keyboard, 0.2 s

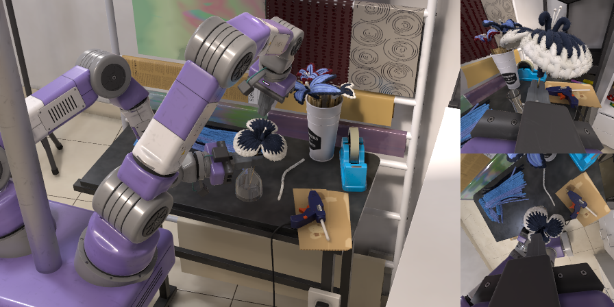R 47 964 1456, -15 95 28, 80 29 -52, 0. L 28 1128 1484, 96 8 25, 22 31 -92, 3. Camera 1271, -2 60 80, 100 3 0

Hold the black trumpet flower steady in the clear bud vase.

L> x3
